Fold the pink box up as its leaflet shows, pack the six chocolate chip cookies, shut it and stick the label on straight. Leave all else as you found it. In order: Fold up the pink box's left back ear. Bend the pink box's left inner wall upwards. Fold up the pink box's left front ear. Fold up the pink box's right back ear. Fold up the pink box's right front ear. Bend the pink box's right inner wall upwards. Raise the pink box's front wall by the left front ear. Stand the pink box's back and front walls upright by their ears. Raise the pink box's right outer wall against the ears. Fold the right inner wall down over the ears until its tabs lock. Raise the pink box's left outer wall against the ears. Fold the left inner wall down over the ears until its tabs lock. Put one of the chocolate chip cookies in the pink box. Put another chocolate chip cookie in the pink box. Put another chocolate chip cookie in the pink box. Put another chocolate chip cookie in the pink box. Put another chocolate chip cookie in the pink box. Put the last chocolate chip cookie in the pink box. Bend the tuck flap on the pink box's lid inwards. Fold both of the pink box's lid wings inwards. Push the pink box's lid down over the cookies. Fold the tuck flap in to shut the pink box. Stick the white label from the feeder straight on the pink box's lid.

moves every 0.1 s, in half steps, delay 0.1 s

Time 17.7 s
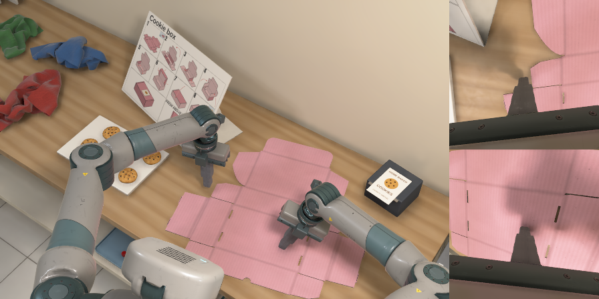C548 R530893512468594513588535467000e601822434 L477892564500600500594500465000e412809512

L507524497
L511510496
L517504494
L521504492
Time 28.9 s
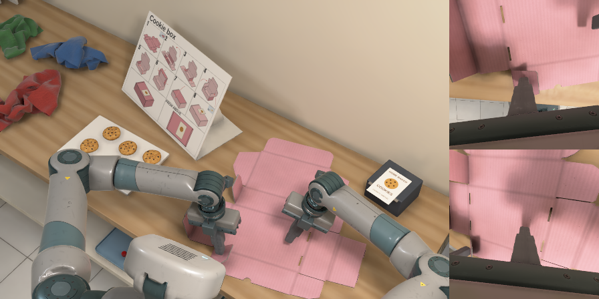C548 R538882512476597509590526466000e603813436 L483881503508600498594492466000e393808510

R630458522489500470500 L483424547
R632498540488500474500 L542452561498500501500
R636524554492500478500 L588480570497500497500
R631540560492500479500 L606518567492500479500
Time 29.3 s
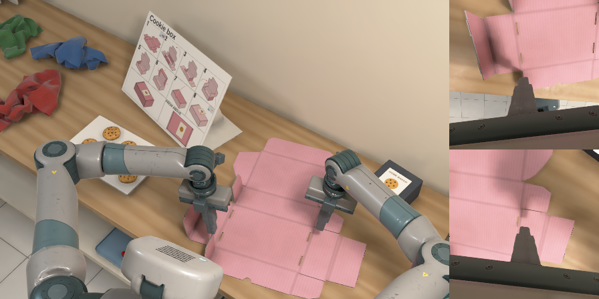C548 R561878518491600503593509465000e602806439 L486870513509600497593491466000e396802511

R624542556495500481500 L599554559488500462500e526560495
R582528537497500486500 L573582541486500458500
R539512518 L552592525489500466500
L533590509
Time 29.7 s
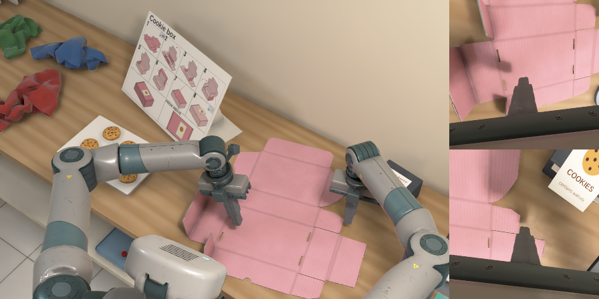C548 R577884526499600500594501465000e598806443 L501882522528595488589470467000e399813510

L523584498
L511568494
L502554495
L497532497
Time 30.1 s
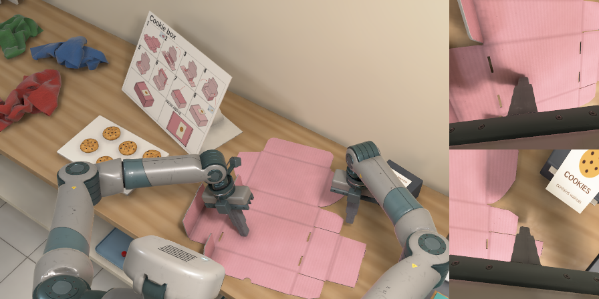C548 R578884526500600500594500465000e598806443 L504893522532594488588466467000e401820508

hold
hold
hold
hold
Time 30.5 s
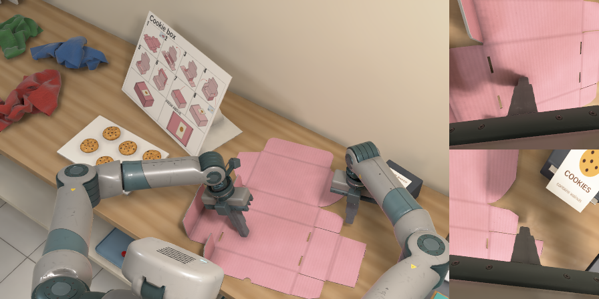C548 R577884526500600500594500465000e597806443 L504893522532594488588466467000e401821508

R502532499
R503560497
R501568497
R498548501
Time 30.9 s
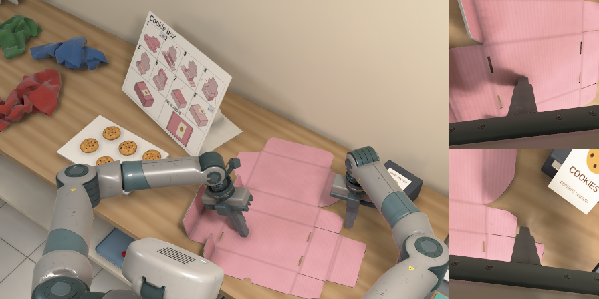C548 R578892525500600500594500465000e596811443 L504893522532594488588466467000e401821508

R493524503
R489510504
R483506506
R479504508 L497526497
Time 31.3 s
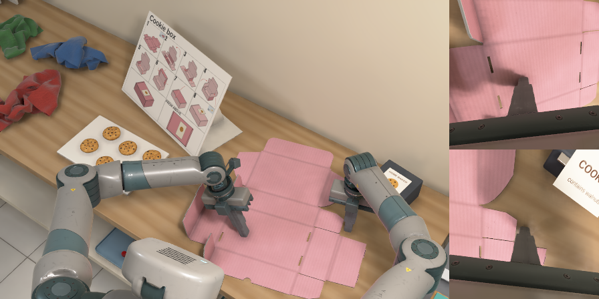C548 R577894526500600500594500465000e595812444 L504893522532594489588466467000e401821508

R479498506
R484490504
R488478502
R489462504
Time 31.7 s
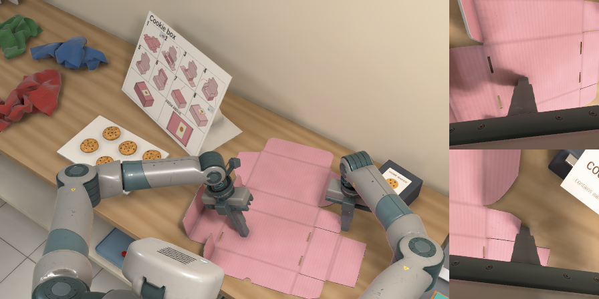C548 R575893526501600500594499465000e594811445 L504893522532594488588466467000e401821508

R478446508
R466436513
R449434519
R436440524501500502500
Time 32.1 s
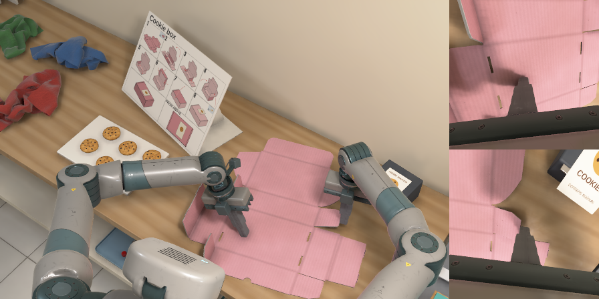C548 R572883527501600500593499464000e594806446 L504893522532594489588466467000e401821508

R425456528 L497526497500500500500
R419474530
R418494531
R423504529501500502500
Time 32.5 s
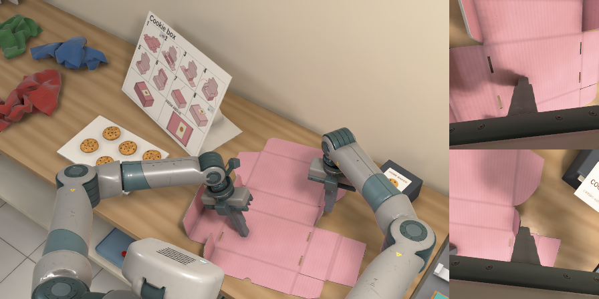C548 R559877532500600500594500465000e587803452 L504893522533594489588465467000e400821508

R431522526503500507500
R438542523506500515500
R449560519506500515500
R463570514504500511500
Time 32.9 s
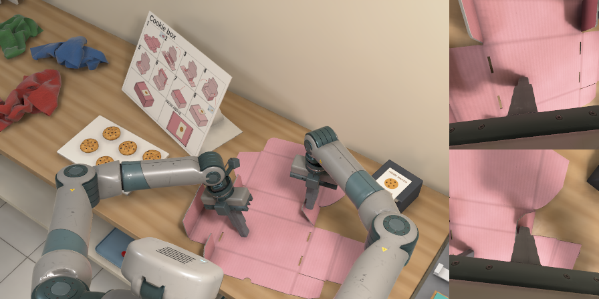C548 R548883537494600502593506464000e581808456 L504893522533594488588465467000e400821508

R474564510
R487546505
R507504497
R530462489
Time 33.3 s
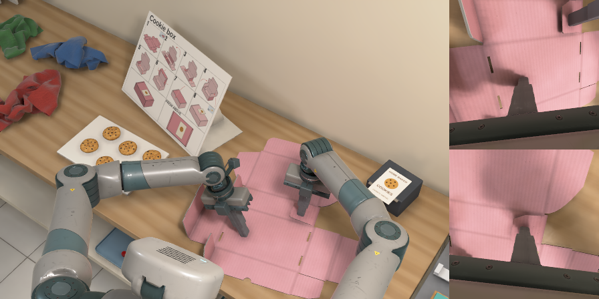C548 R545891538492600502593508465000e578812456 L504893522533594488588465467000e400821508

R556424479
R572404469
R575408449501500502500
R568424425
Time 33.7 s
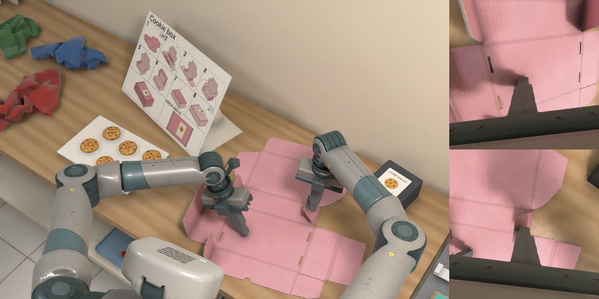C548 R555877533492600503593509465000e589805450 L504893522533594488588465467000e400821508

R548456388
R527480360
R509504343497500499500
R500518340497500497500
